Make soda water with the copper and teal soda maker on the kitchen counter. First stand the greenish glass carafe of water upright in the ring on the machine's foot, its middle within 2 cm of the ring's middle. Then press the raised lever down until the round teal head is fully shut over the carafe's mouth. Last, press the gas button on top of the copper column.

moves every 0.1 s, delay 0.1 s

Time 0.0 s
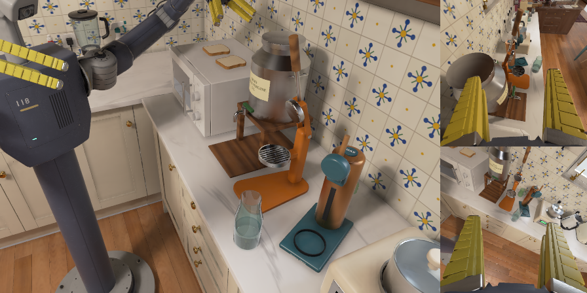C538 R429562380570555546565478427110e349600322 L515579526550547427420492441110e440606619

hold
L499499499499501499500
L499497497498502498500
L498495494497503497500
L497493491496505496500
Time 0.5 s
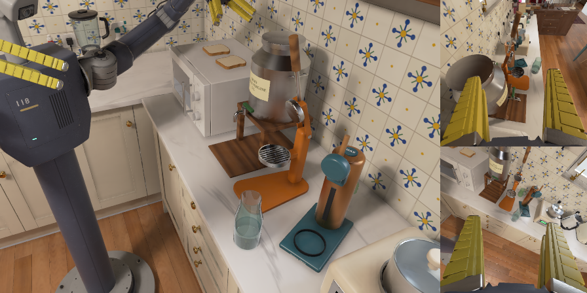C538 R429562380570555546565478427110e349600322 L515579525549545425419493442110e440606619

L495490486493507494500
L493487482490509492500
L492485478488511491500
L492484475488512491500
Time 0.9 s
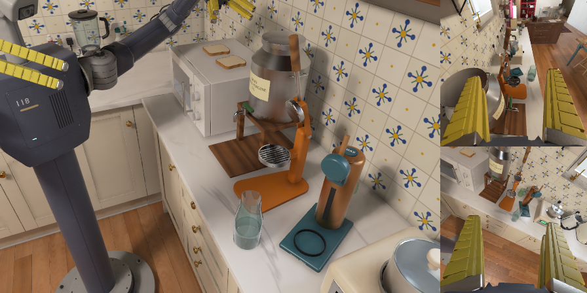C538 R429562380570555546565478427110e349600322 L512573518543529415412496454110e444612618

L493484472487512491500
L493485469486512491500
L492486467485511492500
L492487464485511493500
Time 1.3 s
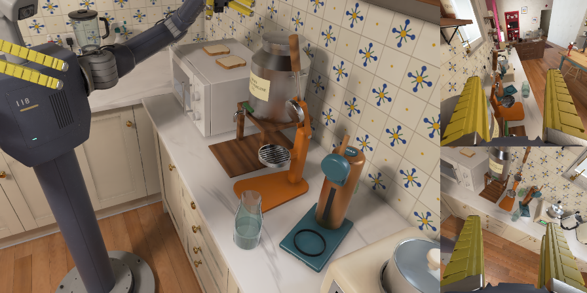C538 R429562380570555546565477427110e349600322 L509567506531508405405500469110e450617615

L493488459485512494500
L494490454485512495500
L495493449486512496500
L495496446487511497500
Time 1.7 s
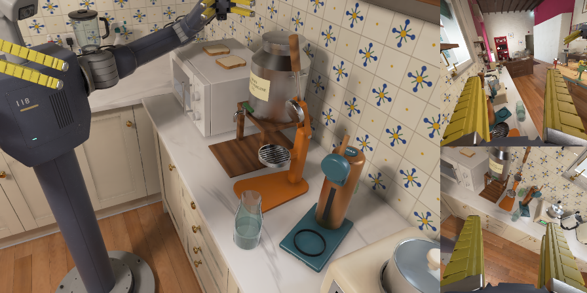C538 R429562380570555546565478427110e349600322 L507563490517489402401503483110e459618610

L496501444488509498500
L498505443490508499500
L499509444493506500500
L501512445496505501500
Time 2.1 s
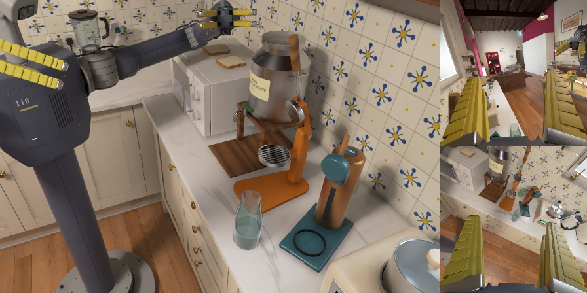C538 R429562380570555546565478427110e349600322 L506564464503473404400504496110e477618594

L501517446498503502500
L502520447500501502500
L503523448502499502500
L504526450504498502500
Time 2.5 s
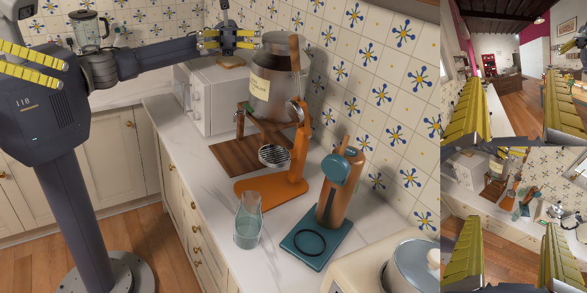C538 R429562380570555546565478427110e349600322 L507572442501473404400501499110e489619578

L504530452506496503500
L505533454507494503500
L504535458508492504500e508464474
L505539460510491504500e506460472
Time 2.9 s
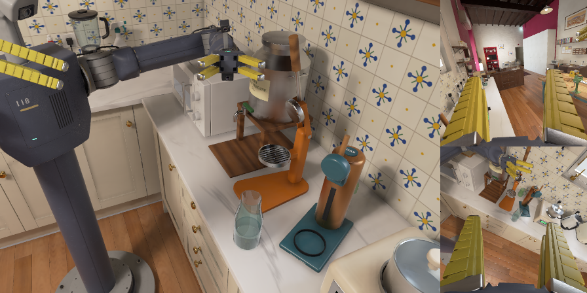C538 R429562380570555546565478427110e349600322 L509583425507480402400498494110e494613568

L506542463512489504500
L506543467512487504500
L505544472513485505500
L505544477513484506500
